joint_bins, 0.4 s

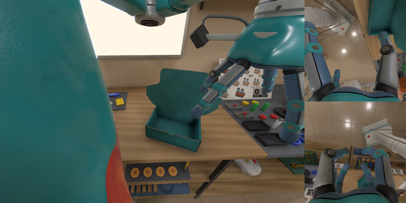R joints 49 60 -50 125 77 -97 -46, 361 -254 1086, 0 0 -100, -42 91 0, 46, tips 0 -29 123, 29 0 123, 0 30 123, -30 0 123. L joints 67 43 -61 126 82 -98 -5, 330 128 1126, 0 -2 -100, 13 99 -2, 126, tips 0 73 123, 96 0 108, 0 -72 123, -96 0 108. Torso joints 630. Base. Head 60 35. Camera 121 75 1240, 41 70 -58, 86 -51 0

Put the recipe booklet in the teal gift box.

128 128 128 128 128 128 127 93 128 128 128 128 128 128 128 128 128 128 128 128 89 170 124 145 102 149 135 208 128 116 127 128 128 128 128 141 128 128 128 128 128 128 128 128 128 128
